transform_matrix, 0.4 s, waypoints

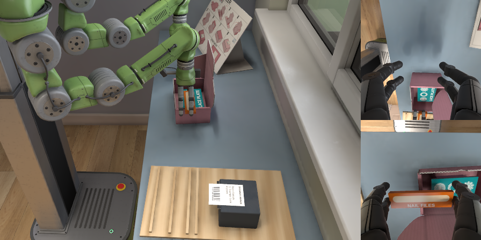R 469 59 850, 0 -1 -100, -7 100 -1, 126, tips 18 -73 147, 18 73 147, -18 75 146, -18 -75 146. L 438 378 864, 2 -20 -98, 99 11 0, 75, tips 18 46 147, 18 -46 146, -18 -46 146, -18 46 147. Base. Camera 492 -992 1623, -3 77 -64, 100 4 0
right matrix: -0.998 -0.066 -0.002 0.469 -0.066 0.998 -0.014 0.059 0.003 -0.014 -1.000 0.850; gripper: 0.126; thumb: 0.018 -0.073 0.147; index: 0.018 0.073 0.147; middle: -0.018 0.075 0.146; ring: -0.018 -0.075 0.146
left matrix: -0.104 0.994 0.021 0.438 0.973 0.106 -0.204 0.378 -0.205 -0.001 -0.979 0.864; gripper: 0.075; thumb: 0.018 0.046 0.147; index: 0.018 -0.046 0.146; middle: -0.018 -0.046 0.146; ring: -0.018 0.046 0.147
base: 0.000 0.000 0.000

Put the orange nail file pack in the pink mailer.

right matrix: -0.996 -0.093 0.001 0.465 -0.093 0.996 -0.004 0.161 -0.001 -0.004 -1.000 0.850; thumb: 0.018 -0.072 0.146; index: 0.018 0.073 0.146; middle: -0.018 0.052 0.152; ring: -0.018 -0.052 0.152
left matrix: -0.111 0.993 0.025 0.438 0.973 0.114 -0.202 0.378 -0.204 0.002 -0.979 0.864; thumb: 0.018 0.046 0.146; ring: -0.018 0.046 0.146
base: 0.000 0.001 0.000
